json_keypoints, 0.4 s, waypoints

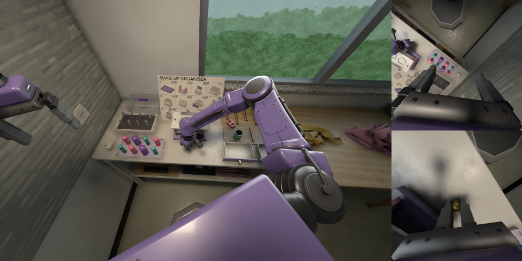R 475 -161 19, 0 0 -100, -52 86 0, 20. L 438 208 469, 0 0 -100, 0 100 0, 94. Base. Head -26 54. Camera 116 -32 727, 52 -25 -81, -43 -90 0
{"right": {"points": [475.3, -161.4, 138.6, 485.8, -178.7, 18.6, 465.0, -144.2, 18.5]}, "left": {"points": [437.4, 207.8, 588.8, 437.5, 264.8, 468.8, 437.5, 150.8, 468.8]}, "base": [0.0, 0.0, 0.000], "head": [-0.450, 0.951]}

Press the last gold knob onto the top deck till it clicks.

{"right": {"points": [475.2, -161.3, 164.6, 480.6, -170.0, 44.7, 470.1, -152.6, 44.6]}, "left": {"points": [437.4, 207.6, 588.9, 437.5, 264.5, 468.8, 437.5, 150.5, 468.9]}}
